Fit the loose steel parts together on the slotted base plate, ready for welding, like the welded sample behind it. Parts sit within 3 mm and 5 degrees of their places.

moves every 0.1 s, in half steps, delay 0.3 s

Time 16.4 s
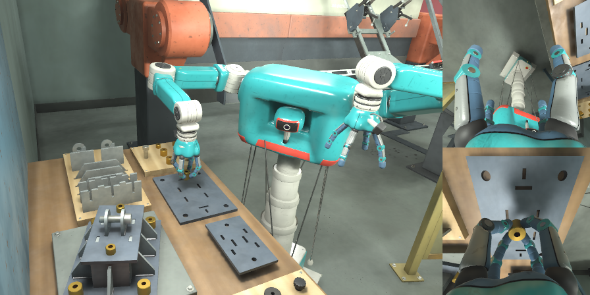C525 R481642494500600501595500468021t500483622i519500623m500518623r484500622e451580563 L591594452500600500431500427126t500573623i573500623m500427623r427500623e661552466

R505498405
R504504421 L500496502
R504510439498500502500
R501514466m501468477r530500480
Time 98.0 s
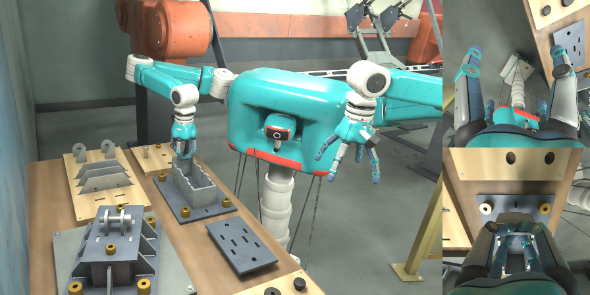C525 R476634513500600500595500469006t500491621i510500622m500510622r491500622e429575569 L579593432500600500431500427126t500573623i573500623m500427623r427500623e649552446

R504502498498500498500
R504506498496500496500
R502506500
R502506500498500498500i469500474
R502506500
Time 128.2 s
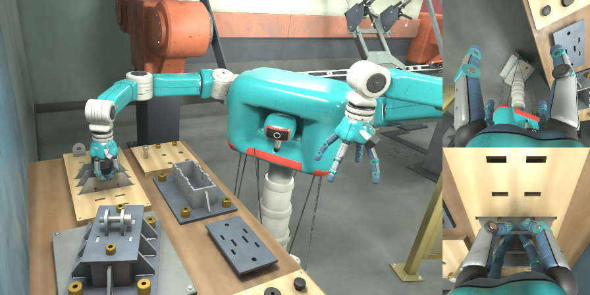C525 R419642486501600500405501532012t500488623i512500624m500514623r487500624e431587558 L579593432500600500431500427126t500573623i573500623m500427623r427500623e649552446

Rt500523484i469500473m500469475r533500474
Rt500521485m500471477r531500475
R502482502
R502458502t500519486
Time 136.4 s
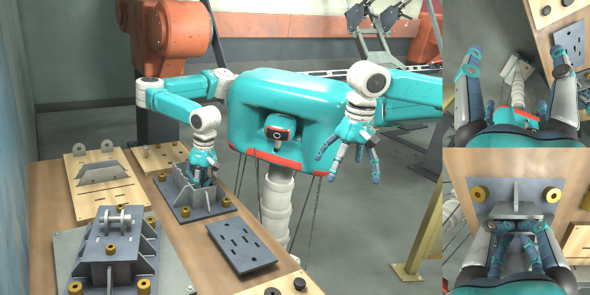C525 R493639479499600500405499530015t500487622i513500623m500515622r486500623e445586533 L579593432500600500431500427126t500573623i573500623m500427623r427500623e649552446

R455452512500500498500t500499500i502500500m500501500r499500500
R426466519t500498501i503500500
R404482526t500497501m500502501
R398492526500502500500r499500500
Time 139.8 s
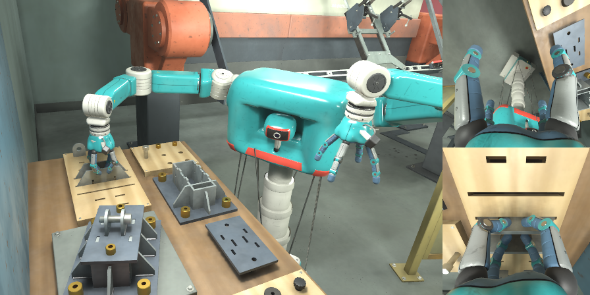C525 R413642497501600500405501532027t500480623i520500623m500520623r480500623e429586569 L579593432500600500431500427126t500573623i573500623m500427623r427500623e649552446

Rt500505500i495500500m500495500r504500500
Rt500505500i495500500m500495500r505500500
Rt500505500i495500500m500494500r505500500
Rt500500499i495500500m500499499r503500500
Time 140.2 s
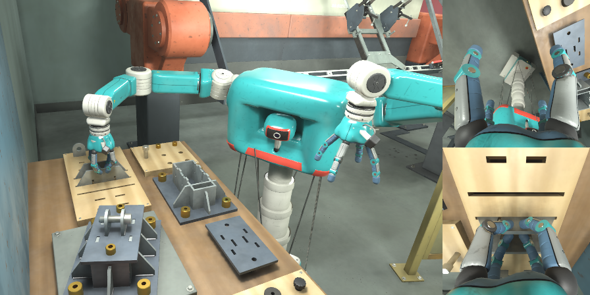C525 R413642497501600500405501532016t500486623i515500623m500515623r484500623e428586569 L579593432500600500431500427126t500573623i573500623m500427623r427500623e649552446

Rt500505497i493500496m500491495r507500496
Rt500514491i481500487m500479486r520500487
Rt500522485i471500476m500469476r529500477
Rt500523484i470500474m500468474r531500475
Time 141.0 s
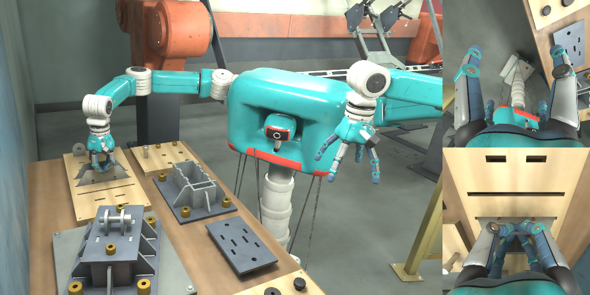C525 R413642497501600500405501532005t500492622i509500622m500510622r490500622e428586569 L579593432500600500431500427126t500573623i573500623m500427623r427500623e649552446

R524424502
R546428499
R568438497e504466498
R584452496
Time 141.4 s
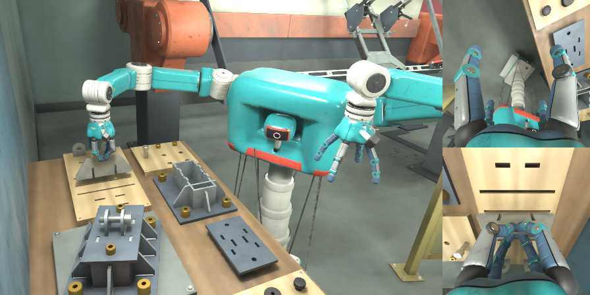C525 R415629497501600500405501532005t500492622i509500622m500510622r490500622e429582569 L579593432500600500431500427126t500573623i573500623m500427623r427500623e649552446

R590468495
R594478495
R594480495
R596480496
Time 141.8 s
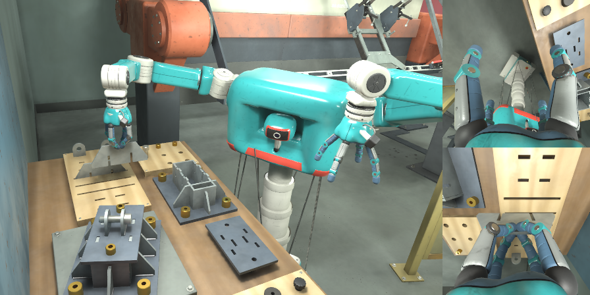C525 R430618496500600500405500531005t500492622i509500622m500510622r490500622e429575569 L579593432500600500431500427126t500573623i573500623m500427623r427500623e649552446

R596480496
R594482495
R594482495
R594482495
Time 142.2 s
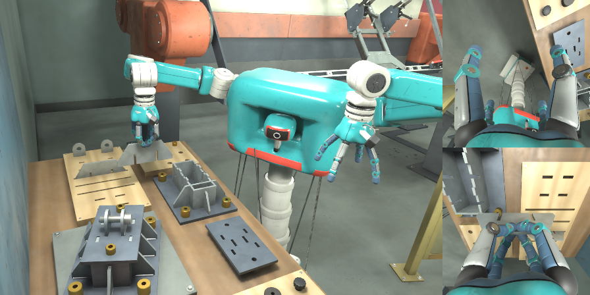C525 R448615495500600499405500531005t500492622i509500622m500510622r490500622e431574565 L579593432500600500431500427126t500573623i573500623m500427623r427500623e649552446

R596484495
R596494495
R578506496
R552522499e513506471
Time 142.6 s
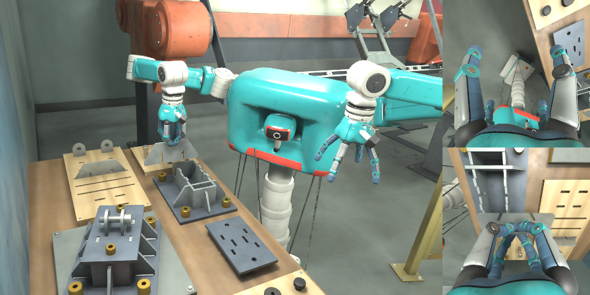C525 R472612494500600499405500531005t500492622i509500622m500510622r490500622e434572556 L579593432500600500431500427126t500573623i573500623m500427623r427500623e649552446

R528524501e507506485
R510518501
R502508502
hold
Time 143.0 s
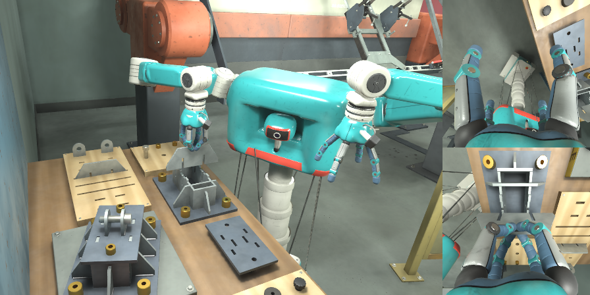C525 R487616493500600500405501531005t500492622i509500622m500510622r490500622e438572547 L579593432500600500431500427126t500573623i573500623m500427623r427500623e649552446

R500496502
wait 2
R500502502502498502500
R500510500504498504500
R502520500
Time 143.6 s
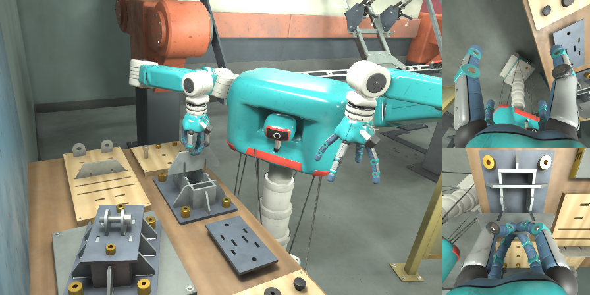C525 R487618493501600499405501531005t500492622i509500622m500510622r490500622e438573546 L579593432500600500431500427126t500573623i573500623m500427623r427500623e649552446

R502526502
R500530502
R500528502t500520486i470500475m500469475
R502518502
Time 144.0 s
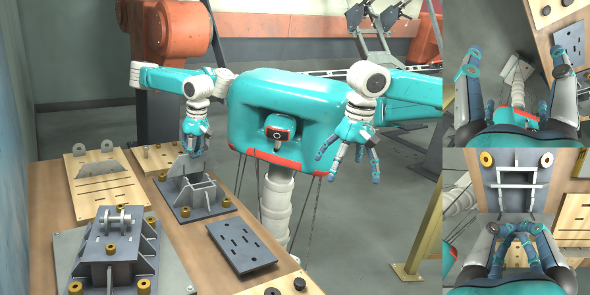C525 R487621492499600501405499530005t500492622i509500622m500510622r490500622e438575545 L579593432500600500431500427126t500573623i573500623m500427623r427500623e649552446

R502506502
hold
hold
hold
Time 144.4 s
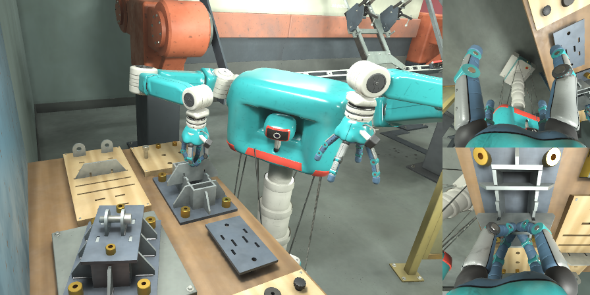C525 R487629492499600501405499531005t500492622i509500622m500510622r490500622e438579545 L579593432500600500431500427126t500573623i573500623m500427623r427500623e649552446

R500496502
R500500502498502498500
R500504504
R500506504
R500506502
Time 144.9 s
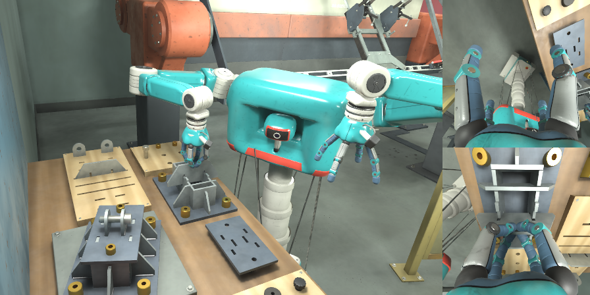C525 R487629492499600501405499531005t500492622i509500622m500510622r490500622e438579545 L579593432500600500431500427126t500573623i573500623m500427623r427500623e649552446

R500506502
R502506504
R502506504
R502506502
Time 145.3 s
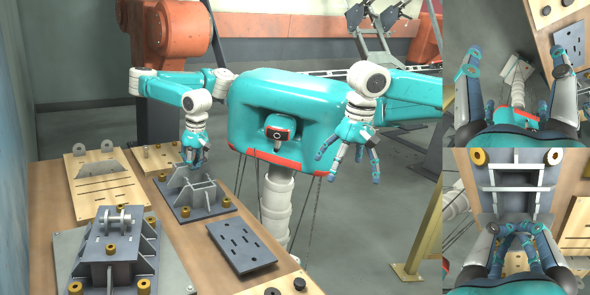C525 R487632492500600500405500531005t500492622i509500622m500510622r490500622e437580545 L579593432500600500431500427126t500573623i573500623m500427623r427500623e649552446

R500506502
R500506504
R502506504
R502506504
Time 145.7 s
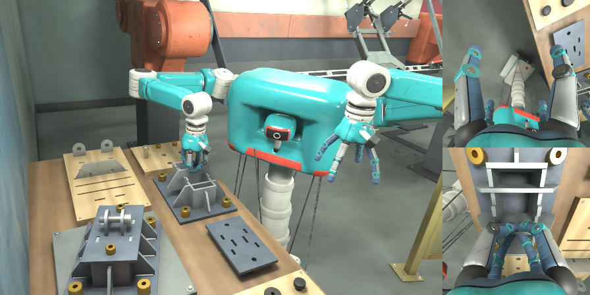C525 R487634492500600500405500531005t500492622i509500622m500510622r490500622e437582545 L579593432500600500431500427126t500573623i573500623m500427623r427500623e649552446

R500506504
R500506504
R500506504
R500506504
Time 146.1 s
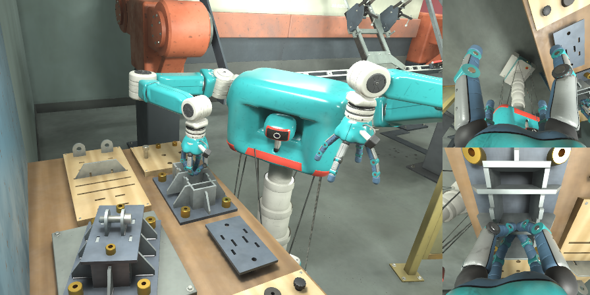C525 R487637492500600500405500531005t500491622i509500622m500510622r490500622e437583545 L579593432500600500431500427126t500573623i573500623m500427623r427500623e649552446

R500506504
R500504504
R500502504
hold
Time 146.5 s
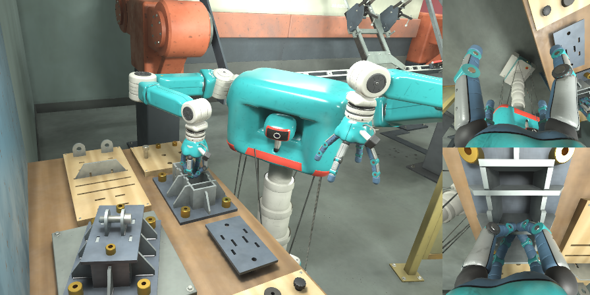C525 R487639492500600500405500531005t500491622i509500622m500510622r490500622e437584545 L579593432500600500431500427126t500573623i573500623m500427623r427500623e649552446

hold
R500494502500500500500
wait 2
Ri469501474r530501476
R500498502t500514492i478500485m500478486r521500486
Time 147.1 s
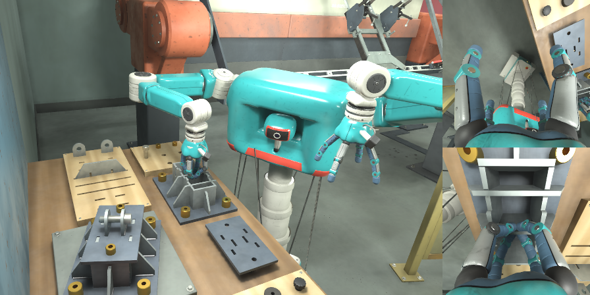C525 R487639492500600500405500531005t500491622i509500622m500510622r490500622e437585545 L579593432500600500431500427126t500573623i573500623m500427623r427500623e649552446

Rt500503498i494500497m500494497r505500497
Rt500499500i501500500m500501500r499500500
Rt500498500i503500500m500502500r498500500
Rt500497500i503500500m500503500r497500500
Ri503500500
Rm500502500r498500500
hold
R502494502r500500499
R502482502r501500500
R496468504
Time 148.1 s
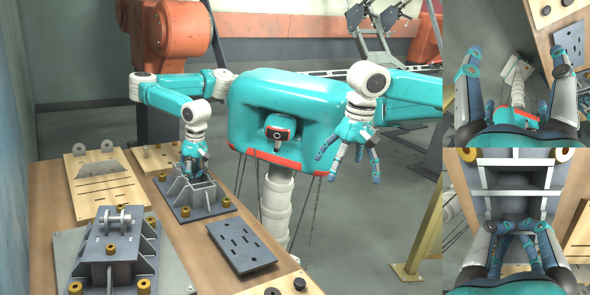C525 R487639492500600500405500531014t500487622i514500623m500514623r486500622e437585545 L579593432500600500431500427126t500573623i573500623m500427623r427500623e649552446

R479456508
R457454512t500499500i501500500r499500500
R427466517t500498500m500501500
R407482519i502500500
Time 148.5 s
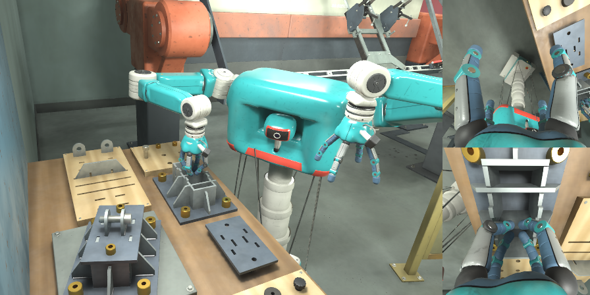C525 R486636493500600500405500531015t500487623i514500623m500515623r486500622e437583546 L579593432500600500431500427126t500573623i573500623m500427623r427500623e649552446

R398492522t500498500r498500501
R398496522t500499501m500501500
R398498522500500500500
R398500524
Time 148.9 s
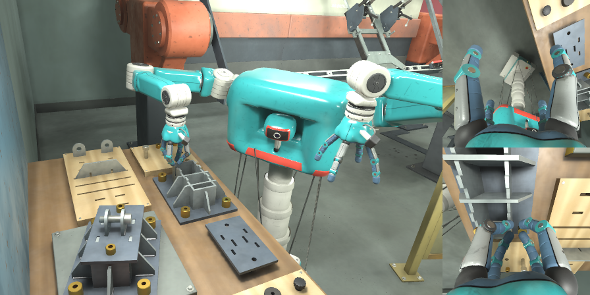C525 R468629496500600500405500531017t500485623i515500623m500515623r485500622e432579557 L579593432500600500431500427126t500573623i573500623m500427623r427500623e649552446

R398500524
R398500522
R398500522
R398498522
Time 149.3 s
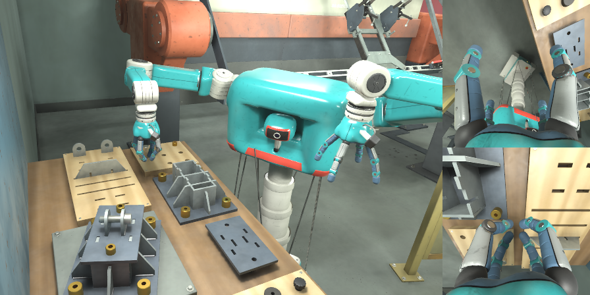C525 R448630500500600500405500531018t500484623i516500623m500516623r484500623e429579570 L579593432500600500431500427126t500573623i573500623m500427623r427500623e649552446

R398502522
R406506521
R427514517
R453518511e500502498
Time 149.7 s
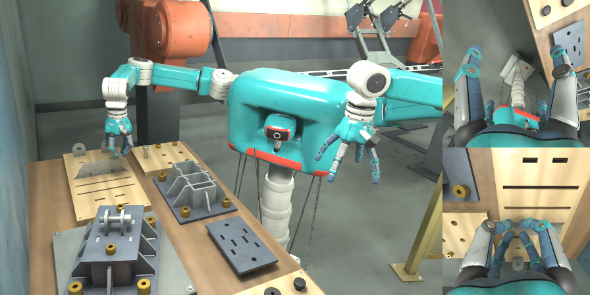C525 R422630506500600500405500531019t500484623i516500623m500516623r484500623e428579578 L579593432500600500431500427126t500573623i573500623m500427623r427500623e649552446

R478514504
R496508500498500500500
R502506502
hold
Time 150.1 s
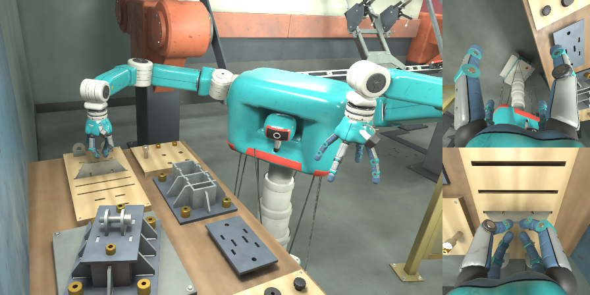C525 R408634509500600500405500531019t500484623i516500623m500516623r484500623e428580579 L579593432500600500431500427126t500573623i573500623m500427623r427500623e649552446

hold
R500508502t500498499i501500500m500501500r499500500
R500520502t500496499i504500500m500504500r496500500
R500524502t500496500
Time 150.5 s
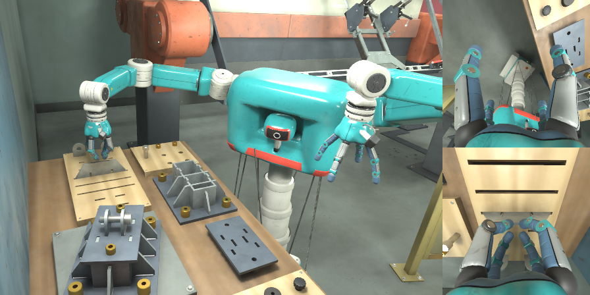C525 R408635509501600500405501531019t500484623i516500623m500516623r484500623e428581579 L579593432500600500431500427126t500573623i573500623m500427623r427500623e649552446

R500522502
R500516502
R500508502
R500502502
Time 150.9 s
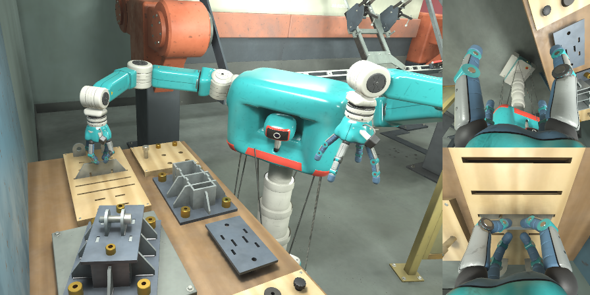C525 R408640509501600500405501531025t500481623i519500623m500519623r481500623e427582579 L579593432500600500431500427126t500573623i573500623m500427623r427500623e649552446

hold
hold
Rt500504500i497500500m500496500r504500500
Rt500505500i496500500m500495500r505500500
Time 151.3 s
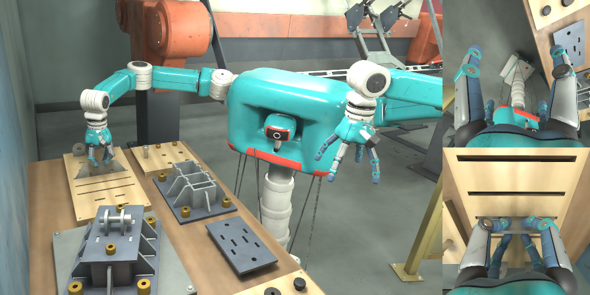C525 R407642509500600500405501531026t500480623i520500623m500520623r480500623e427583579 L579593432500600500431500427126t500573623i573500623m500427623r427500623e649552446

Rt500505500r505500500
Rt500505500i496500500m500495500r505500500
Rt500505500i496500500m500495500r505500500
Rt500505500i496500500m500495500r505500500
Rt500505500i495500500m500495500r506500500
Rt500500499i495500500m500499499r501500499
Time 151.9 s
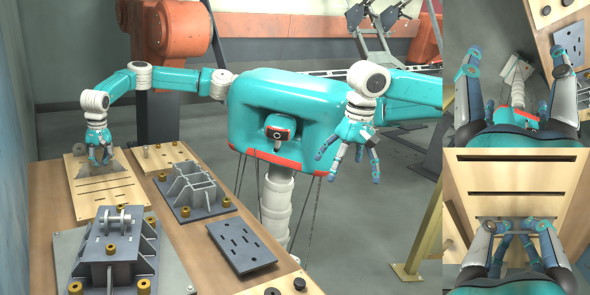C525 R407642509500600500405501531016t500486623i516500623m500515623r485500623e427583579 L579593432500600500431500427126t500573623i573500623m500427623r427500623e649552446

Ri495500500m500500499
Rt500508496i493500496m500490495r510500495
Rt500518491i481500487m500477487r523500486
Rt500524485i472500477m500468476r533500475
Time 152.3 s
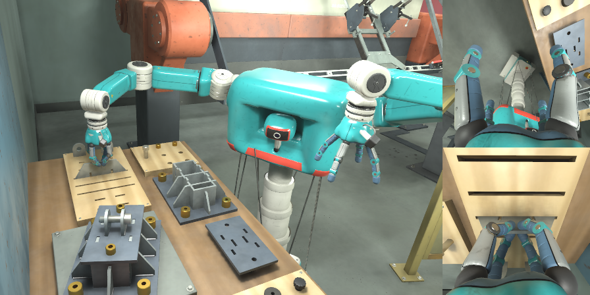C525 R408642509500600500405501531010t500488624i512500624m500512624r488500624e427583579 L579593432500600500431500427126t500573623i573500623m500427623r427500623e649552446

R502494500t500524483i470500475m500467474r533500473
R502472500i471500476
R506448501
R524440502r532500474
